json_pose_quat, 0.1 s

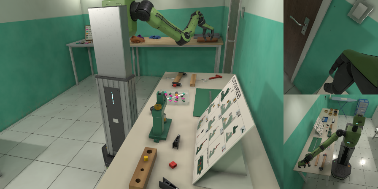R 577 -502 284, 5 -5 -100, 43 -90 6, 16, tips 15 25 124, 15 68 126, 6 43 74, -10 40 66. Base. Camera -1201 -788 574, 80 43 -41, 45 -89 -6
{"arm": {"position": [0.577, -0.502, 0.284], "rotation": [0.028, 0.975, 0.220, 0.021], "gripper": 0.016, "thumb": [0.015, 0.025, 0.124], "index": [0.015, 0.068, 0.126], "middle": [0.006, 0.043, 0.074], "ring": [-0.010, 0.040, 0.066]}, "base": [0.000, 0.000, 0.000]}

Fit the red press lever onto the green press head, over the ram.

{"arm": {"position": [0.554, -0.533, 0.258], "rotation": [0.021, 0.990, 0.139, 0.017], "thumb": [0.015, 0.025, 0.125], "index": [0.016, 0.068, 0.126], "middle": [0.006, 0.043, 0.075], "ring": [-0.010, 0.041, 0.066]}}
